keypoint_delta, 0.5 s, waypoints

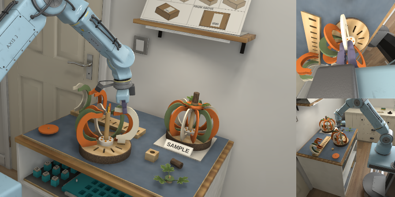R -37 419 1007, 17 99 1, 4 1 -100, 5. Base. Camera 610, 4 34 94, 99 -12 0

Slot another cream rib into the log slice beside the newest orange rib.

R500515500500499495500499505 B500500500
